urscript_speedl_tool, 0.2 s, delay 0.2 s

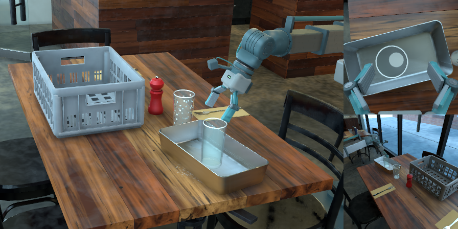R 158 588 1343, -45 88 -17, -35 0 94, 96. Base. Camera 747, 2 41 91, 100 -5 0

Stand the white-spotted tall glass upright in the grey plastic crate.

speedl(in_tool([0.006, 0.223, -0.017, -0.16, 0.03, 0.23]), a=5)
rq_move(0)
set_base([0.000, 0.000, 0.00])
